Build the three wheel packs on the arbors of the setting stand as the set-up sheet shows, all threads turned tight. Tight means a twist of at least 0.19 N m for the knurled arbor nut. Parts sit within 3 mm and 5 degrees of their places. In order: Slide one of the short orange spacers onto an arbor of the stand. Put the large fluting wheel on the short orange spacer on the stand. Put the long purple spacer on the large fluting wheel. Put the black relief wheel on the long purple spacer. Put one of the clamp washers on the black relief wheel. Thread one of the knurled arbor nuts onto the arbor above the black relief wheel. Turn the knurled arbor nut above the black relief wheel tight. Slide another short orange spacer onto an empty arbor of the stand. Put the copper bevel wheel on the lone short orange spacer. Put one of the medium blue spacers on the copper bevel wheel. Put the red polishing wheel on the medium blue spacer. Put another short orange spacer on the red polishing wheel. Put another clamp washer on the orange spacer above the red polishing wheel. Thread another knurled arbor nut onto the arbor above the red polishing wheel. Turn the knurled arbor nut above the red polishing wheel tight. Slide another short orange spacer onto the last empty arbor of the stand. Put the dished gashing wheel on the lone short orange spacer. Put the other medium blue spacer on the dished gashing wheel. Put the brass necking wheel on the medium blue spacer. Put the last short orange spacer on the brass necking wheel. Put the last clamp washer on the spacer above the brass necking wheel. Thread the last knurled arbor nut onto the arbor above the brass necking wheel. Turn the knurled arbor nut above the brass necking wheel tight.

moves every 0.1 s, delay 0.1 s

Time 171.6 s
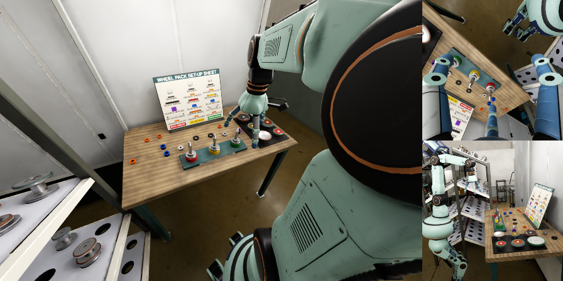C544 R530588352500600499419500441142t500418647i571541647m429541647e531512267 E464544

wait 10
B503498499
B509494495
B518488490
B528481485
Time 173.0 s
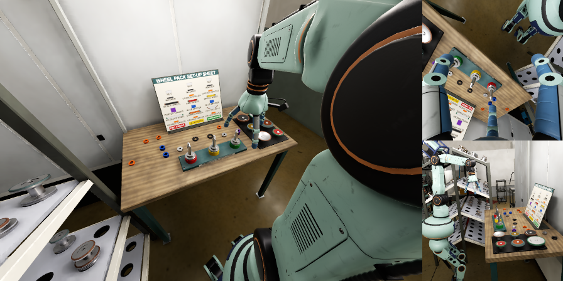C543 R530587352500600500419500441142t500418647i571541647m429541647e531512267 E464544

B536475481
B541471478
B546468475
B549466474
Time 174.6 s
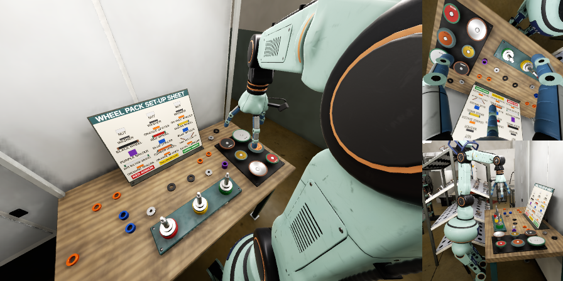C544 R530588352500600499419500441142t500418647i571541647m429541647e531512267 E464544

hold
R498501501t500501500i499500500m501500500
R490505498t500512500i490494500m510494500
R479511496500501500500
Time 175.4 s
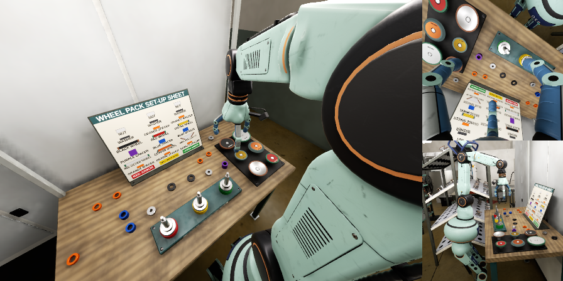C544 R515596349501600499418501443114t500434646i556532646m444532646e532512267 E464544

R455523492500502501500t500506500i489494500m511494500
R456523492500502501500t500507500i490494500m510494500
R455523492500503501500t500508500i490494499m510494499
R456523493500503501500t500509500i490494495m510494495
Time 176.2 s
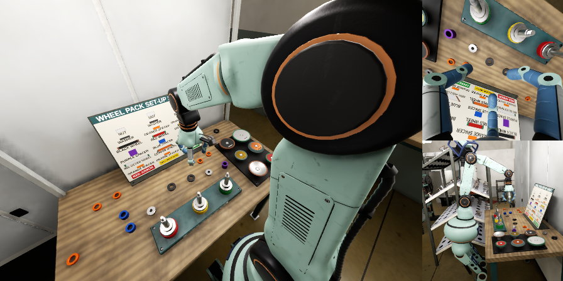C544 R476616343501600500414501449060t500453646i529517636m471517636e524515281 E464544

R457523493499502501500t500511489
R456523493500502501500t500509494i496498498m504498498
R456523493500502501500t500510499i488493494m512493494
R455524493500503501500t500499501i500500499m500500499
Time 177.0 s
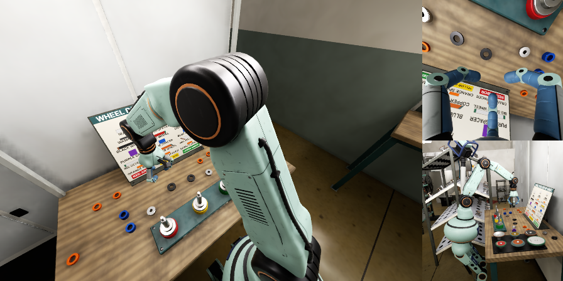C544 R437636336501600499411501455046t500468634i526516633m474516633e499527294 E464544

R456523492500502501500t500500499
R456523493500502501500
R457523493501502501500
R457523493501503501500
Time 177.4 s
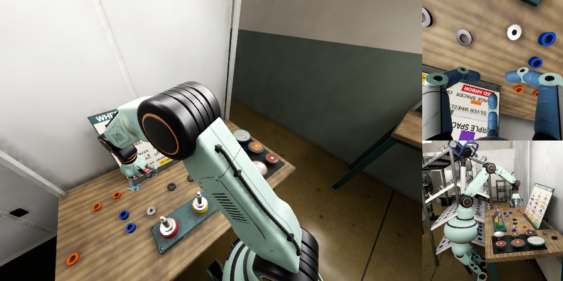C544 R418646333501600499409501457047t500468633i527516632m473516632e484538298 E464544

R457523493
R456524493500502501500
R456524493500502501500
R457523493500502502500
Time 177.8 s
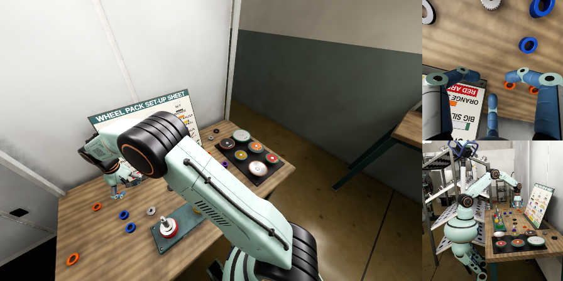C544 R398656329501600500408501461047t500468633i527516632m473516632e470552299 E464544

R459522493500502502500
R462521494500502501500
R472519496
R482516498500501501500
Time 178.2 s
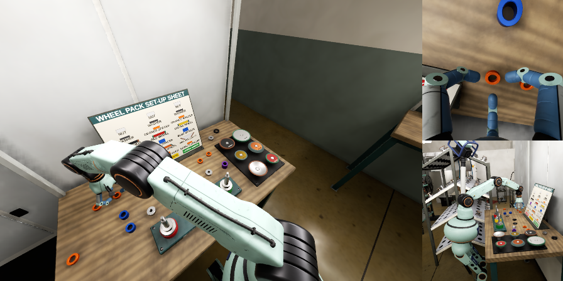C544 R381666326501600500407501463047t500468633i527516632m473516632e458572298 E464544

R492509500
hold
hold
hold
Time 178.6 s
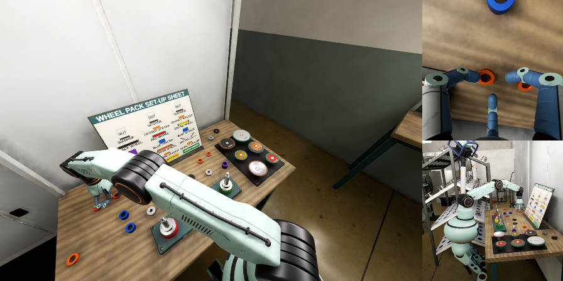C544 R378669326500600500407500464047t500468633i527516632m473516632e455580297 E464544

R503504505
R506507509501500500500
R505505507
hold
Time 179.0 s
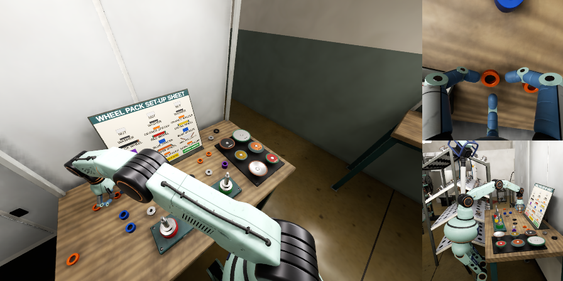C544 R380671328500600500407500464047t500468633i527516632m473516632e456579298 E464544

hold
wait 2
R500506500t500504500i496497500m504497500
R500511500
R500510500i496497500m504497500
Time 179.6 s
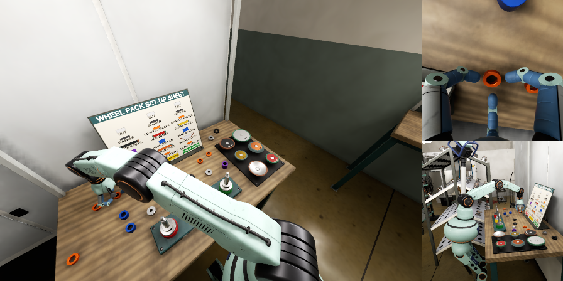C544 R380672329500600500407500464046t500469633i527516632m473516632e456580299 E464544

R500506500t500506500i496498500m504498500
R500503500t500506500i496498500m504498500
Ri496498500m504498500
R500501500t500498500i500500501m502499500
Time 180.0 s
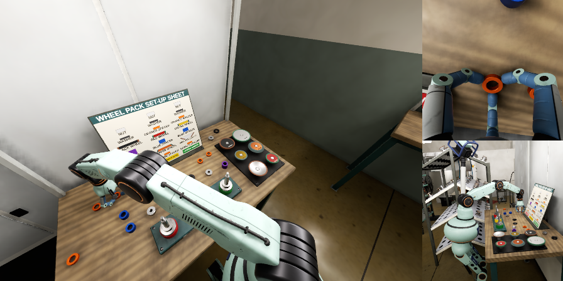C544 R380675329500600500407500464033t500476633i522512632m478512632e455582299 E464544

Rt500500499i498498499m502499499
Rt500502498i495497497m505497497
Rt500504498i494496496m506496496
R501499500t500505498i493497497m507496497
R507490497
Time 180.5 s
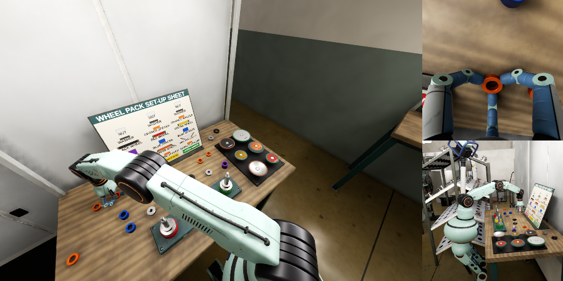C544 R380675329500600500407500464031t500476632i520511632m480511632e455582299 E464544

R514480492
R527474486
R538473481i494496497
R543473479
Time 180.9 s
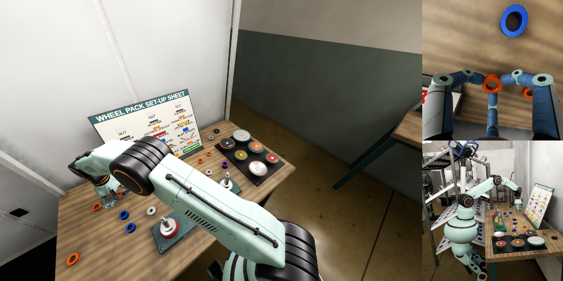C544 R389667324499600501407500464030t500476632i519512632m481511632e460568297 E464544

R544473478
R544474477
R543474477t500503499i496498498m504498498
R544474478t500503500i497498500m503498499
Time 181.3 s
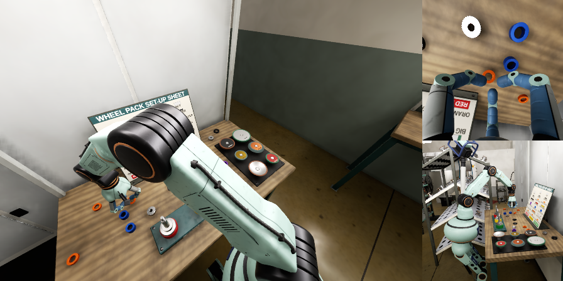C544 R408655314499600501407499464019t500480630i514508629m486508630e474545292 E464544

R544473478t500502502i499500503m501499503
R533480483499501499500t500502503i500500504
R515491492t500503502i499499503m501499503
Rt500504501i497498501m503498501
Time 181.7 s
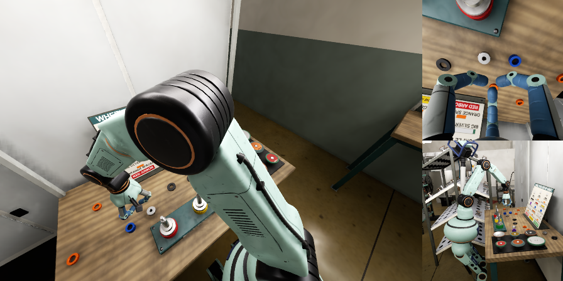C544 R424646306499600501406499465015t500483633i513508632m487507632e488530286 E464544

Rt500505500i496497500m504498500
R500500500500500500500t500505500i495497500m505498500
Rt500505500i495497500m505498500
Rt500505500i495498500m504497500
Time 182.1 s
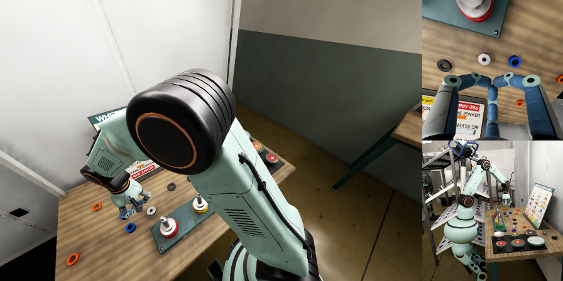C544 R424646306499600500406499465004t500489633i508505633m492505633e489529286 E464544

R498502502500502500500t500492500i508505500m492505500
R491506507500507500500t500481500i519511499m481511499
R485509511500513500500t500479499i520511499m481511499
R482511513500516500500
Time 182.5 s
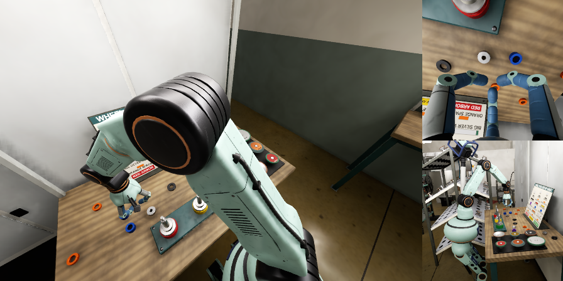C544 R421647308499600501404500472027t500478633i518510633m482511633e488531287 E464544

R480511514500516500500t500494500
R480511514500516501500
R481511514500517501500
R481511514500517500500
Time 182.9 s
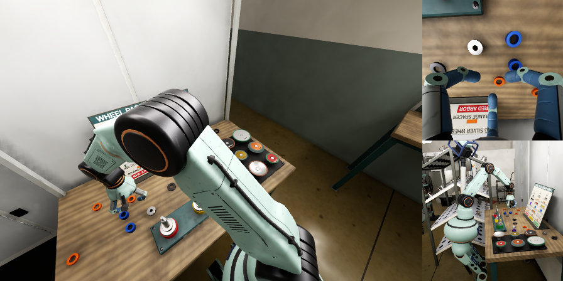C544 R413652314500600500400500497047t500468633i528515633m473516632e480538290 E464544

R480512514500516500500
R481512514500516500500
R482513513500516501500
R485513510500513501500
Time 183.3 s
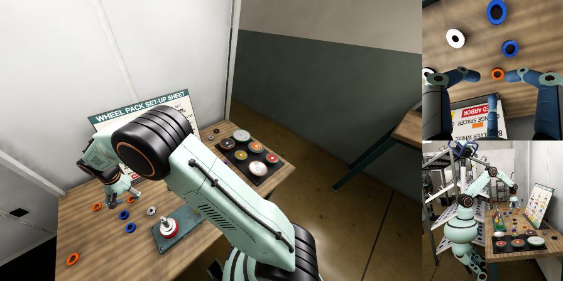C544 R404657321500600500403500522047t500468633i528516633m473516632e473547294 E464544

R489512508500509500500
R495506504500504500500
hold
hold
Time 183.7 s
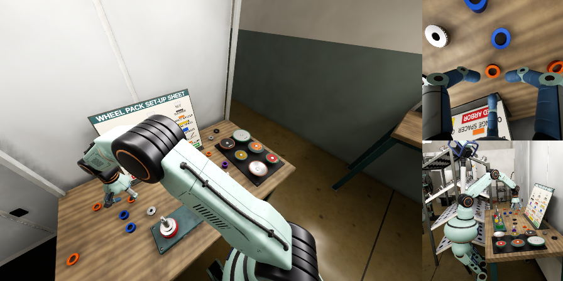C544 R401661323500600500406501533047t500468633i528516633m473516632e469553296 E464544

R500500500
R500503501
R499508502
R498511503
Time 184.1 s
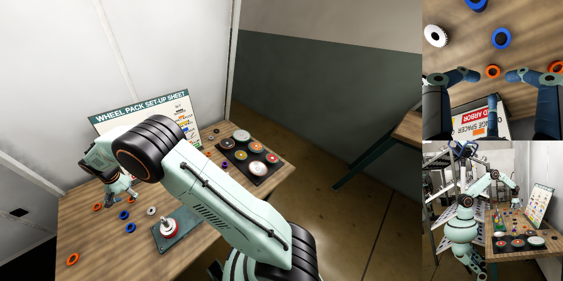C544 R400662323500600500406500533047t500468633i528516633m473516632e469553296 E464544

R499508502
hold
R500500500
hold
R500505500t500504499i496498500m504498500
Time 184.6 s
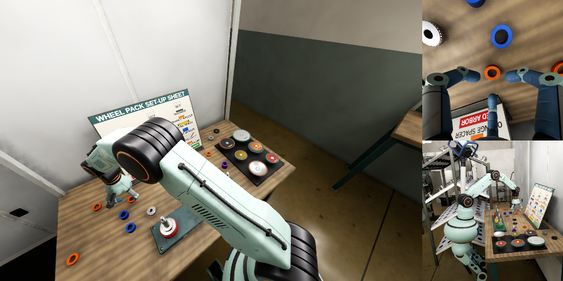C544 R400665324500600500406500533047t500468633i528516633m473516632e467555297 E464544

R500521500
R500531500t500503500i496498500m504498500
R500523500t500506500i496498500m504498500
R500510500500500501500i496498500m504497500
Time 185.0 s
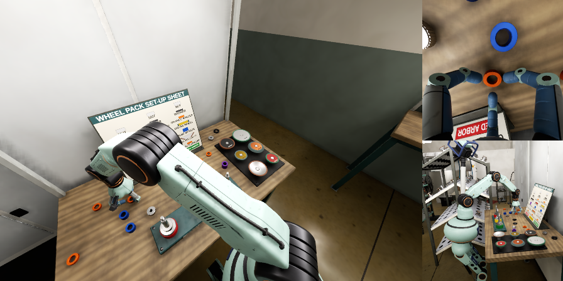C544 R400673324500600500406500533039t500472632i524514632m477514632e465559298 E464544

Ri496498500m504497500
Rt500498500i498499500m501499500
R500501500t500500499i497499498m502499498
Rt500502498i495497497m505498497
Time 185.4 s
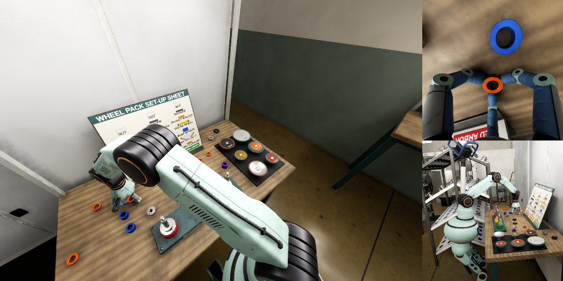C544 R400675324499600500406500533033t500475632i521512633m479512633e465560299 E464544

Rt500504498i494497496m506497496
Ri494497497m506497497
R500496499
R502484498
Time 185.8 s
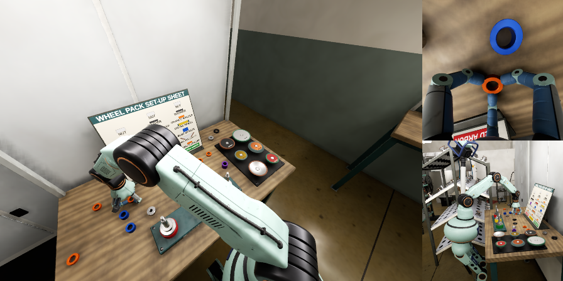C544 R400675324500600500406500533031t500476631i520511632m480511631e465561299 E464544

R508472496
R518464490m505498498
R526460484
R533462480
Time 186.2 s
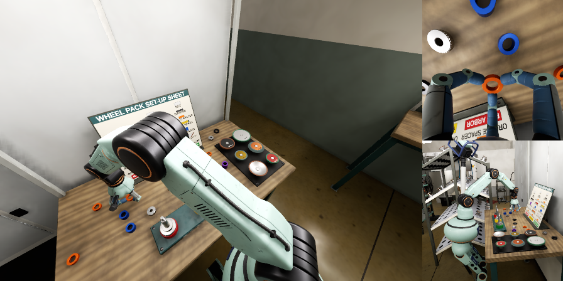C544 R405662321499600500406499533030t500476632i520511632m480511631e470551296 E464544

R537466478
R539469476
R539471475
R540472475
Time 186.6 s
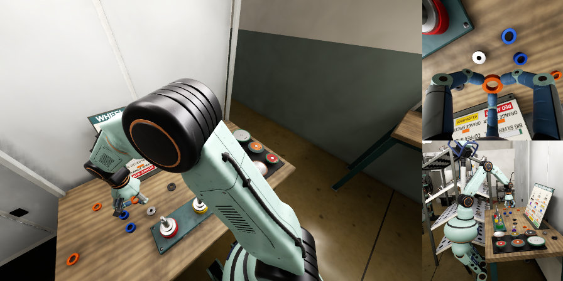C544 R422648311498600500406498533030t500476632i520511632m480511632e485534289 E464544

R541472475
R541472475
R541473475
R541476475
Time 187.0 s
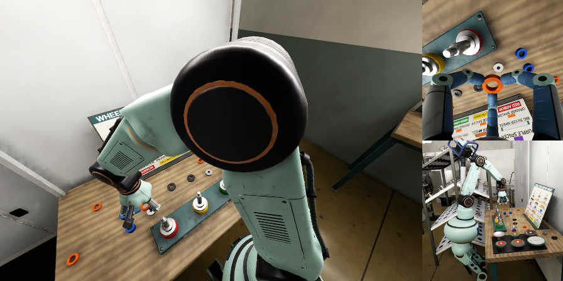C544 R440635300498600500406498533030t500476632i520511632m480511632e503521281 E464544

R538483477
R528496483
R516506490
hold
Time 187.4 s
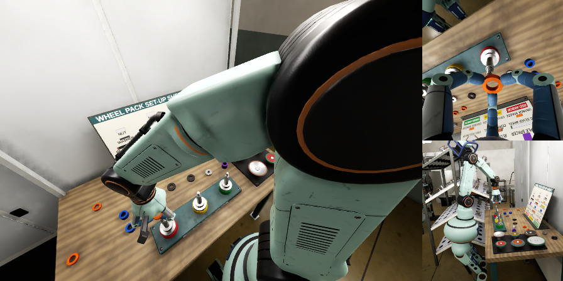C544 R454631292499600500406499533030t500476632i520511632m480511632e520515275 E464544

R501502499
hold
hold
R501509501
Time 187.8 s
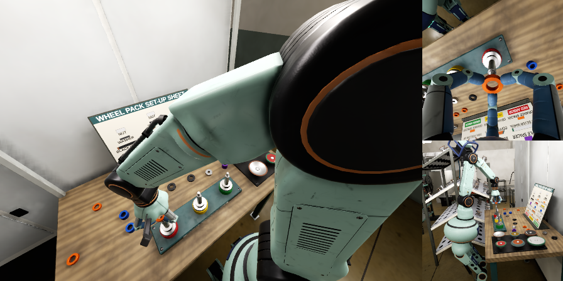C544 R455632291499600500406499533030t500476632i520511632m480511632e520515275 E464544

R501518501
R500520501
R500517500
R501515500
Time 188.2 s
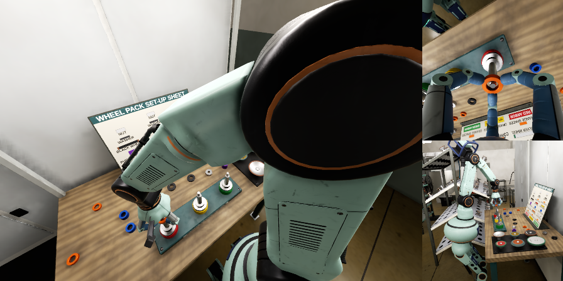C544 R455639291500600500406500533030t500476632i520511632m480511632e516516276 E464544

R501515500
R500519500
R500525500i495498498m505497498
R501526500
